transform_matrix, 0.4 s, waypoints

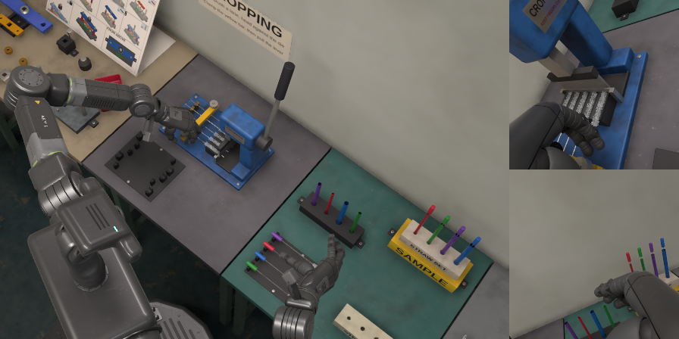R 444 -124 388, 17 82 -55, 98 -17 5, 96, tips 15 -12 123, 21 106 124, 4 106 125, -13 107 122, -28 104 102. L 384 435 65, 0 0 -100, -91 41 0, 32, tips 15 -24 124, 23 -70 125, 6 -71 125, -10 -40 66, -22 -39 59. Base. Camera 25 -501 1799, 26 38 -89, 88 -48 5
right matrix: 0.050 0.984 0.170 0.444 0.546 -0.169 0.821 -0.124 0.836 0.051 -0.546 0.388; gripper: 0.096; thumb: 0.015 -0.012 0.123; index: 0.021 0.106 0.124; middle: 0.004 0.106 0.125; ring: -0.013 0.107 0.122; little: -0.028 0.104 0.102
left matrix: -0.406 -0.914 0.000 0.384 -0.914 0.406 0.003 0.435 -0.003 0.002 -1.000 0.065; gripper: 0.032; thumb: 0.015 -0.024 0.124; index: 0.023 -0.070 0.125; middle: 0.006 -0.071 0.125; ring: -0.010 -0.040 0.066; little: -0.022 -0.039 0.059
base: 0.000 0.000 0.000

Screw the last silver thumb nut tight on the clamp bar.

right matrix: 0.049 0.984 0.171 0.444 0.546 -0.170 0.821 -0.124 0.837 0.053 -0.545 0.388
left matrix: -0.407 -0.913 0.000 0.413 -0.913 0.407 0.001 0.446 -0.001 0.000 -1.000 0.065; gripper: 0.030; index: 0.023 -0.069 0.125; middle: 0.006 -0.069 0.125; little: -0.021 -0.039 0.059
